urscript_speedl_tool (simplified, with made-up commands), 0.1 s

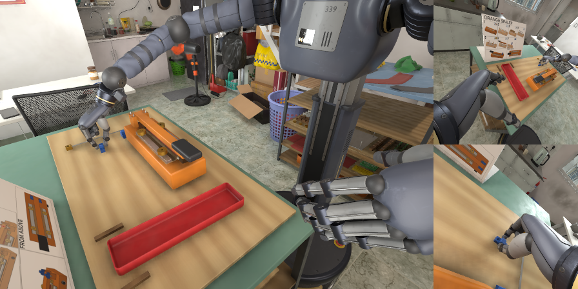R -403 407 654, 1 100 -1, -79 0 -61, 4, tips 17 32 125, 16 58 126, 7 45 63, -10 43 56, -22 42 51. L 148 186 214, -19 57 80, 92 -18 34, 96, tips 15 12 123, 21 -106 124, 4 -106 125, -13 -107 122, -28 -104 102. Base. Camera 441, -2 54 84, 100 3 0

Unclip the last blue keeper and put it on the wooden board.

right: speedl(in_tool([0.000, 0.000, 0.000, 0.00, 0.00, 0.00]), a=5)
right: rq_move(238)
right: set_thumb([0.000, -0.016, 0.000])
right: set_index([-0.001, 0.016, 0.002])
right: set_middle([0.000, 0.000, 0.000])
right: set_ring([0.000, 0.000, 0.000])
right: set_little([0.000, 0.000, 0.000])
left: speedl(in_tool([0.000, 0.000, 0.000, 0.00, 0.00, 0.00]), a=5)
left: rq_move(0)
left: set_thumb([0.000, 0.000, 0.000])
left: set_index([0.000, 0.000, 0.000])
left: set_middle([0.000, 0.000, 0.000])
left: set_ring([0.000, 0.000, 0.000])
left: set_little([0.000, 0.000, 0.000])
set_base([0.000, 0.000, 0.00])
